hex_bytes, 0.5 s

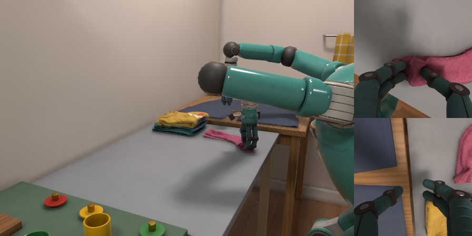R 241 297 1410, -1 100 1, -46 0 -89, 34, tips 0 -27 145, 12 25 147, -12 25 147. L 267 406 1110, -1 100 -1, -15 0 99, 26, tips 0 22 145, 12 -21 147, -12 -21 146. Base. Camera 425, 0 26 97, 100 1 0

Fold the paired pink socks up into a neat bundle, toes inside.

800800800800800800BA380080080080080080080080080080186A800800800800EAB8007A3809800853800800844809800800800
